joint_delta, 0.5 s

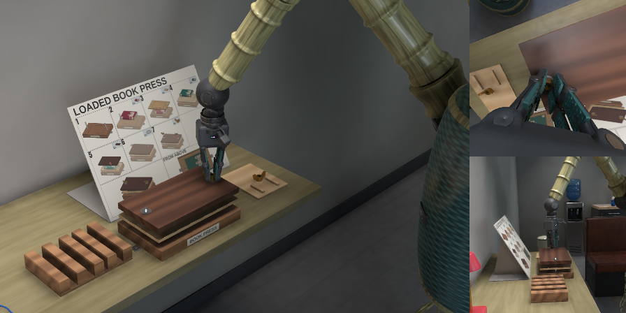R joints 143 7 -13 112 4 -31 61, 674 -377 125, 0 0 -100, 98 20 0, 15. Torso joints 616. Camera 629 1368 1139, -1 -87 -49, -100 0 3

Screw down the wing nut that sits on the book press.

R495474481501561498600485
